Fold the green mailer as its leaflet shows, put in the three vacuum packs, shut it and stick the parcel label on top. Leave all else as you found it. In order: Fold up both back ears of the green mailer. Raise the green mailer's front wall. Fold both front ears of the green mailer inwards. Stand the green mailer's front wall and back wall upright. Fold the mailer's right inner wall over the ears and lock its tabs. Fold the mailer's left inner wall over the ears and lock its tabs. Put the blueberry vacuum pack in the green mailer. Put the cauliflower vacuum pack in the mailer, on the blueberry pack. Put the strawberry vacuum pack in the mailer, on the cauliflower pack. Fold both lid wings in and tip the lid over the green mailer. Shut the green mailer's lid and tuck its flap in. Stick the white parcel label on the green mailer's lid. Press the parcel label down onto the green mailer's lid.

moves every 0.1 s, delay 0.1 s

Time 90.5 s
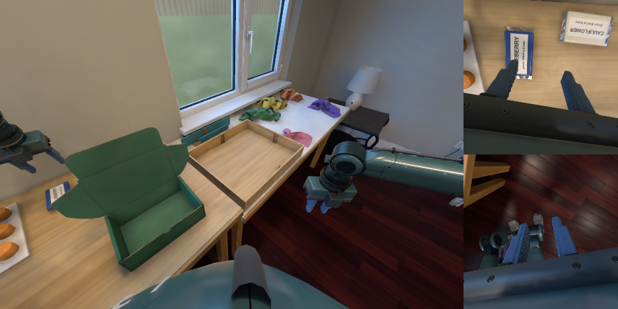C542 R566616316501600500600499493034e624546271 L347597343485596523582500557064e370542257

L489514495500496500524
L479527490500491500500
L475535488500489500500
L479534490500490500500
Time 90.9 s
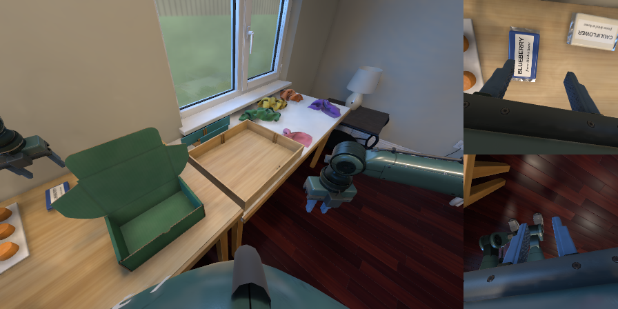C542 R565616316500600500600500493034e624546271 L343603341483596522578500562077e369543257

L486538493500494500500
L493542496500497500500
L497541498
L499534499
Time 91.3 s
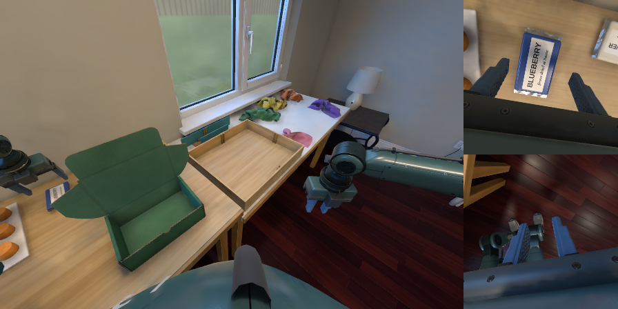C542 R566616316500600500600500493034e624546271 L336618338481596520572500569088e370546259

L500524500
L501517500500500500475
L500509500
L500504500
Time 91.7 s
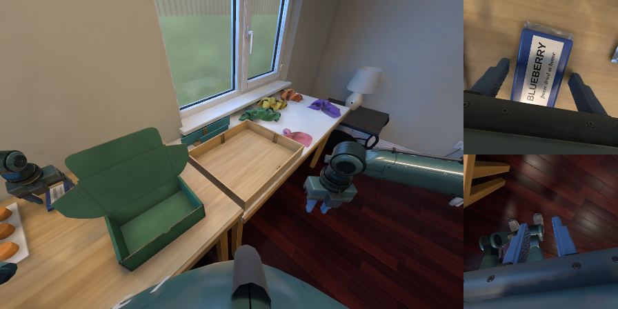C542 R566616316500600500600500493034e624546271 L336630338481596520572500569083e371549262

L500501500
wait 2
L500501500500500500493
L500501500500500500504
L500500500
L500494500
L500485500
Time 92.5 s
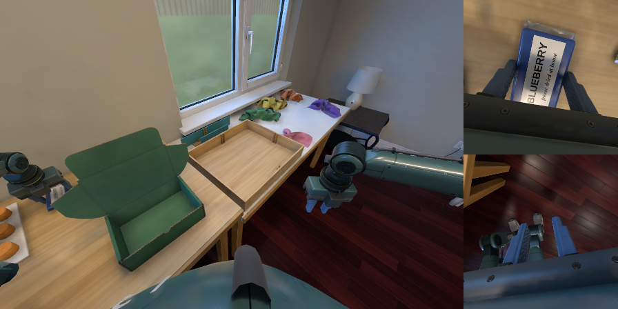C542 R565616316500600500600500493034e624546271 L336630338481596520572500569069e372550262

L500471501
L501461502500501500500
L508454509500506500500
L516452517500510500500
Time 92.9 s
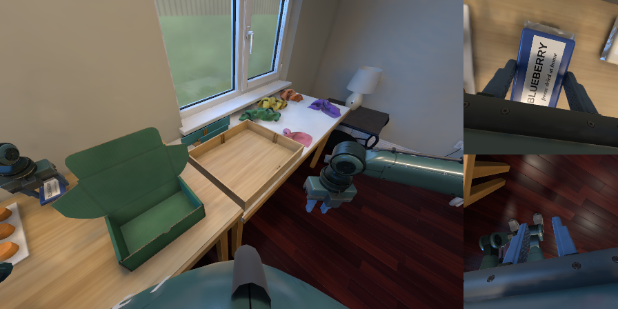C542 R566616316501600500600499493034e624546271 L336620338481596520572500569069e370546259

L522451521500513501500
L525452520500513501500
L527452517500513500500
Re501500500 L529453514500513500500e502490508
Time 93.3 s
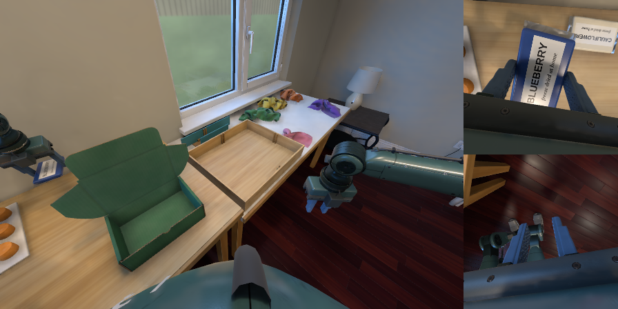C542 R566616316501600500600499493034e624546271 L344600346484596523583500556069e370543260

L532453510500513500500
L535454507500513500500
L538456502500513500500
L539458498500513500500
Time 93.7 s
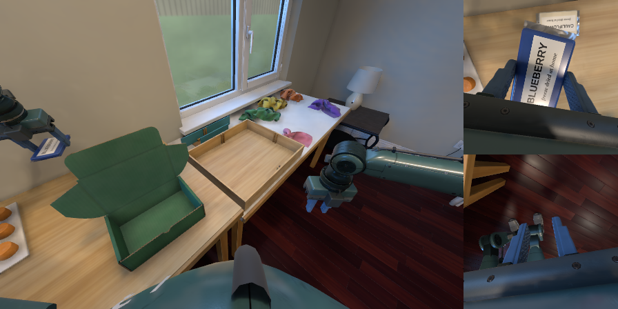C542 R566615316501600500600499493034e624546271 L358580350489596526592500540069e371540263

L541460494499513500500
L542463491499513499500
L544466488500513499500
L545468484500513500500
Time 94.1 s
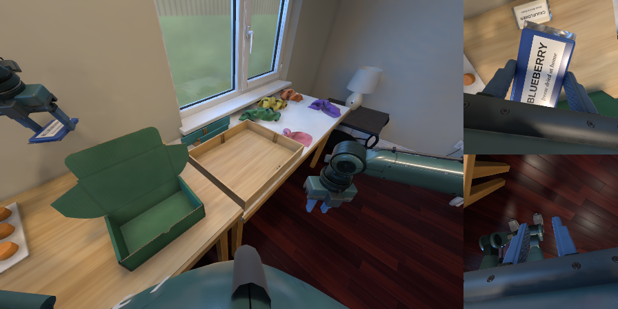C542 R566615316501600500600499493034e624546271 L374563348494596527598500522069e372537264

L547471480500513500500
L548475478499513499500
L548479475499513499500e501493501
L548483473499514500500
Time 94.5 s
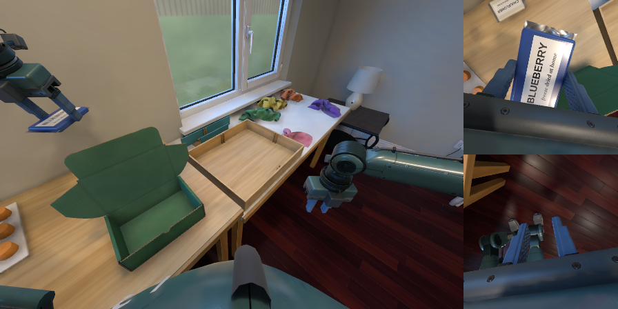C542 R566615316501600500600499493034e624546271 L394551341499596528600500503069e372535264

L548487470500513500500
L548493469499513499500
L548498467499513499500
L548503467499514499500
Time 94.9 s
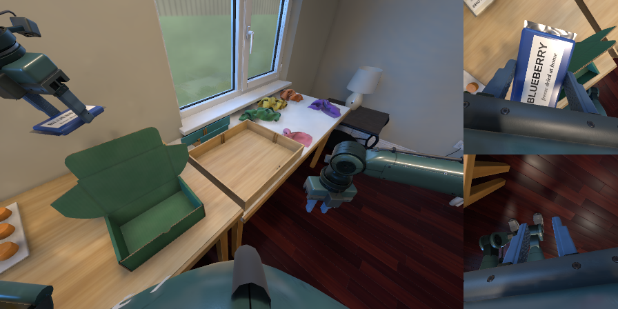C542 R566616316501600500600500493034e624546271 L414545329503596528599501484069e372533265

L547511467499514499500
L545520468499513499500
L541530471499513499500
L536538475499513499500e499503498
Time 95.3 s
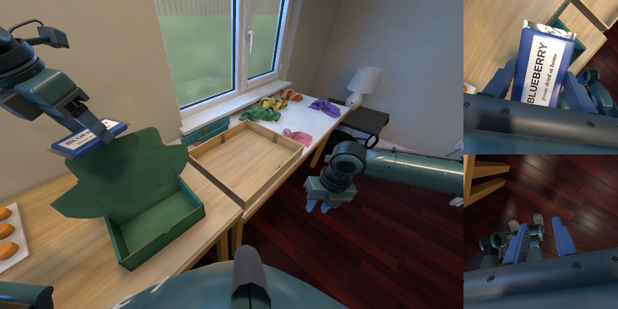C542 R566616316501600500600500493034e624546271 L433549316508596526594501466069e373533266

L529546481499513499500
L522551488499513498500
L514555496499513498500
L508556502500513499500
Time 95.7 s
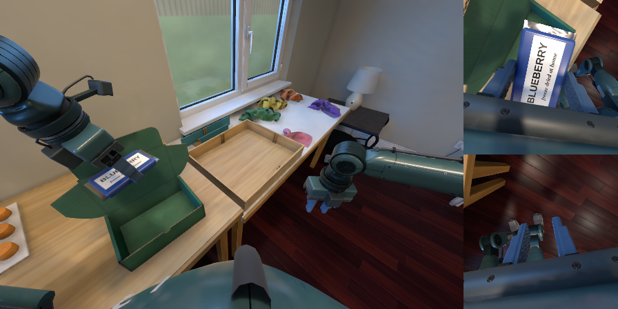C542 R565616316500600500600500493034e624546271 L445567308513596524586501449069e372536266

L502556508500513499500
L499555512500513499500
L496555516501513499500
L495551516501512500500
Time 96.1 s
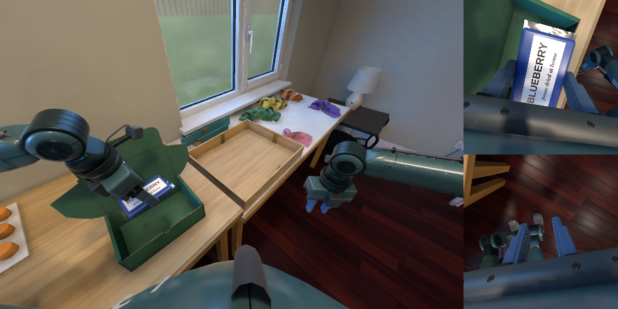C542 R566616316500600500600500493034e624546271 L447590311519596520575499433069e371542263

L495533511500508500500
hold
L499501501
hold
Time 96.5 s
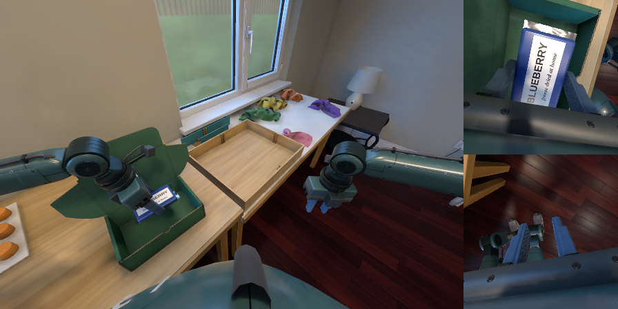C542 R566616316501600500600500493034e624546271 L445604315521596518566499425069e372545263

hold
hold
L501500501
hold
hold
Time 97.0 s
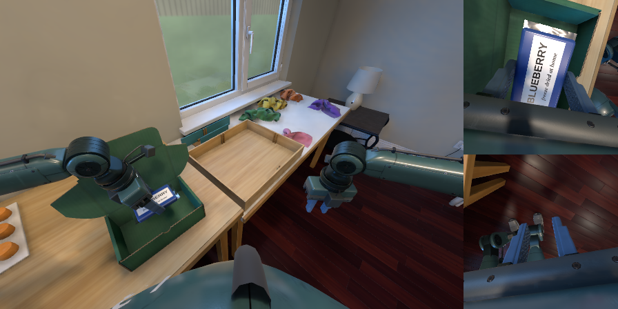C542 R566616316501600500600500493034e624546271 L445604315521596518566500425069e372545264

hold
L499507499
L498516498501500500500
L498529499
